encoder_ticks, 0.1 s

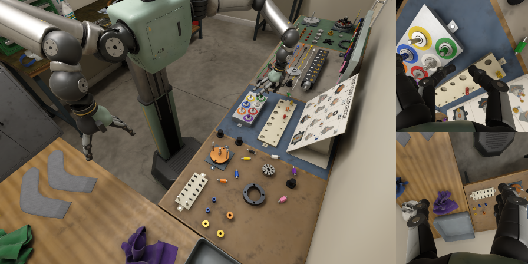R joints 17 131 -13 130 -68 34 36, 324 -455 1268, 0 0 -100, 0 100 0, 126, tips 0 -75 145, 23 74 147, 0 74 147, -23 74 147. L joints 78 67 -95 95 -74 -4 -6, 472 419 984, -3 -4 -100, 56 83 -5, 23, tips 0 21 145, 23 -102 129, 0 -20 147, -23 -100 132. Torso joints 898. Base. Camera 822 -515 1789, -46 42 -78, 73 68 -6
2237,3537,1903,3523,1274,2435,2454,126,0,-75,145,23,74,147,0,74,147,-23,74,147,2934,2805,963,3132,1203,2008,1980,23,0,21,145,23,-102,129,0,-20,147,-23,-100,132,898,0,0,2048

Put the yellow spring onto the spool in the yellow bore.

2238,3537,1902,3523,1273,2435,2453,126,0,-75,145,23,74,147,0,74,147,-23,74,147,2922,2766,971,3019,1215,2028,2017,23,0,21,145,23,-103,129,0,-19,147,-23,-104,128,898,0,0,2048
